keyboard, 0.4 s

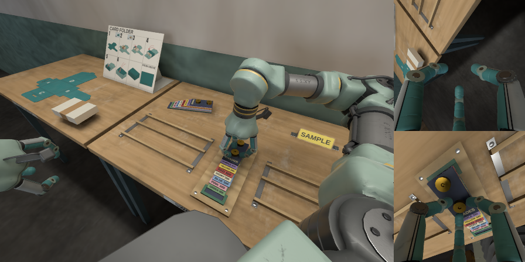R 122 405 358, 0 100 0, -5 0 -100, 30, tips 0 -23 146, 20 11 146, -20 11 146. L -352 326 235, -6 84 55, 65 45 -61, 50, tips 0 33 147, 29 -16 147, -28 -17 146. Base. Camera 466, 0 67 75, 100 0 0

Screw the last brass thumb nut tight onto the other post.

R> f1 q46 x1
